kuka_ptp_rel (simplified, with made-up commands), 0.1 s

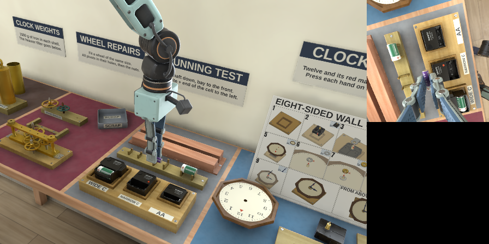R joints -2 36 -5 107 5 37 56, 506 -15 111, 0 0 -100, -89 -46 0, 11. Torso joints 352. Camera 163 -526 575, 55 66 -51, 80 -60 9

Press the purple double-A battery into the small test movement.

PTP_REL {A1 3.33, A2 0.08, A3 0.80, A4 -0.12, A5 -0.78, A6 -0.03, A7 -2.05}
GRIP(9.0)
